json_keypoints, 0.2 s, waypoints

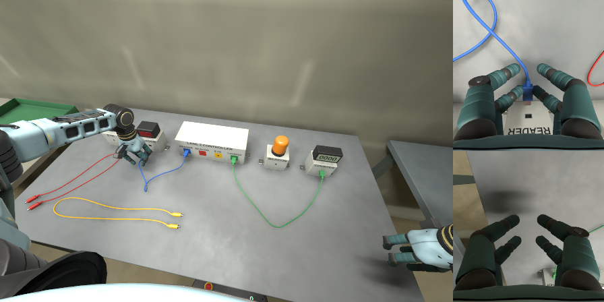R 285 -389 141, 0 0 -100, 0 100 0, 24, tips 19 -20 131, 19 20 131, -19 19 131, -19 -19 131. L 481 455 55, -6 4 -100, -2 100 4, 23, tips 19 19 131, 19 -20 131, -19 -14 130, -19 12 129. Base. Head 12 50. Camera 129 16 637, 62 13 -77, 20 -98 0
{"right": {"points": [285.0, -388.8, 261.1, 285.3, -411.1, 141.1, 285.2, -367.2, 141.0], "thumb": [18.6, -20.0, 131.0], "index": [18.6, 20.0, 131.0], "middle": [-18.6, 19.2, 131.1], "ring": [-18.6, -19.4, 131.0]}, "left": {"points": [487.6, 450.6, 175.2, 480.2, 476.8, 56.4, 481.1, 434.2, 54.6], "thumb": [18.9, 19.3, 131.1], "index": [18.6, -19.5, 131.1], "middle": [-18.6, -13.8, 129.9], "ring": [-18.6, 12.1, 129.5]}, "base": [0.0, 0.0, 0.000], "head": [0.202, 0.880]}

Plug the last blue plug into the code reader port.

{"right": {"points": [284.5, -389.0, 261.1, 284.8, -411.3, 141.2, 284.7, -367.3, 141.1], "thumb": [18.6, -20.1, 131.0], "index": [18.6, 20.1, 131.0], "middle": [-18.6, 18.9, 130.9], "ring": [-18.6, -18.9, 130.8]}, "left": {"points": [488.8, 452.7, 169.8, 482.4, 479.9, 51.2, 483.4, 437.5, 49.0], "index": [18.6, -19.8, 131.2], "middle": [-18.6, 32.7, 88.2], "ring": [-18.6, -32.9, 87.7]}, "base": [0.1, 0.0, 0.000], "head": [0.200, 0.880]}
